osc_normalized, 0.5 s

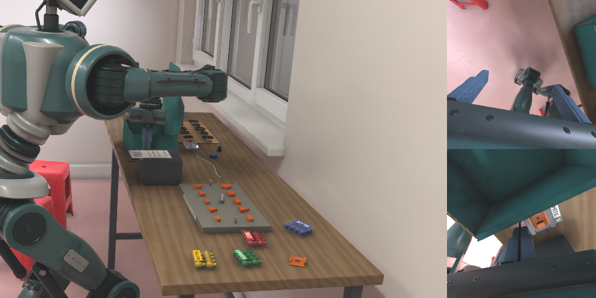R 363 -3 53, -14 -14 -98, 71 -70 0, 2. L 299 312 165, -1 0 -100, 32 -95 -1, 110. Base. Camera -837 -1456 584, 70 66 -27, 70 -71 9

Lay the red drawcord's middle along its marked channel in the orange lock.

[-0.070, -0.101, -0.039, -0.023, 0.022, 0.069, 0.99, 0.000, 0.000, 0.000, 0.000, 0.000, 0.000, -1.00, 0.000, 0.000, 0.000]
